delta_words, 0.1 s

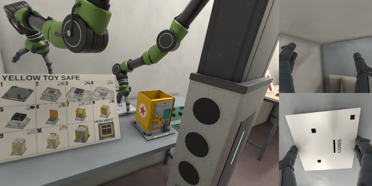R -66 387 828, 0 100 0, -56 0 83, 126, tips 0 -73 146, 12 72 146, -12 72 146. L -502 150 697, -45 84 30, 88 38 28, 126, tips 0 75 145, 12 -74 147, -12 -74 147. Base. Camera 410, 3 32 95, 99 -11 0

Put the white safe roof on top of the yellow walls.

R right 2 up 42 near 3 tipaway 1 ccw 1 tipleft 3 close 12t500509503i500494502m500493502 L right 0 B500500500
